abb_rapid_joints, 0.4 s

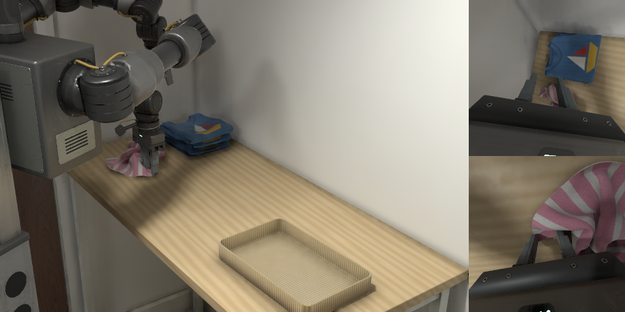R joints 98 -3 -127 94 -53 5 26, 477 -29 21, 0 0 -100, 34 94 0, 39. L joints 112 -4 -114 72 -75 -2 138, 670 47 240, 47 16 -87, -37 -86 -36, 39. Torso joints 745. Base. Camera -939 -1204 867, 78 48 -41, 53 -85 0
T_ROB_R: MoveAbsJ [98.0,-2.9,-126.6,94.2,-52.9,5.5,26.3], vmax, fine, tool0;
T_ROB_R: g_MoveTo 38.9;
T_ROB_L: MoveAbsJ [111.5,-4.5,-113.9,71.7,-74.5,-1.6,138.2], vmax, fine, tool0;
T_ROB_L: g_MoveTo 38.6;
Set_torso [744.6];
Set_base [0.0,0.0,0.0];

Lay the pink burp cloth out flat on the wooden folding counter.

T_ROB_R: MoveAbsJ [97.8,-3.1,-127.2,93.9,-52.3,5.4,23.2], vmax, fine, tool0;
